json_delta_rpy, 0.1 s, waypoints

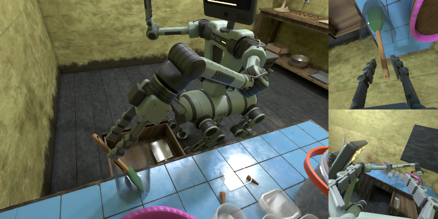R 371 -67 603, -32 94 -7, 94 33 5, 116. L 775 538 340, 62 -5 -78, 9 100 0, 45. Camera 790 844 673, -32 -72 -62, -93 36 5

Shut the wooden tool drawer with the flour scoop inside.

{"left": {"position": {"x": -8.6, "y": 0.6, "z": 3.0}, "grip": 0.42}}
